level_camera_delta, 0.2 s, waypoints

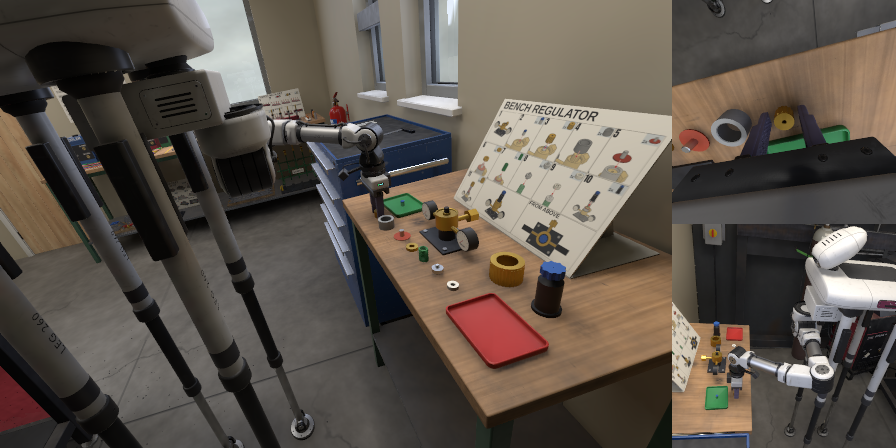R 56 415 846, 0 100 0, -22 0 98, 38. Base. Camera 1282, -8 46 89, 99 17 0

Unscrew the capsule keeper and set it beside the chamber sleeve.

R500500500500500500504 B500500500
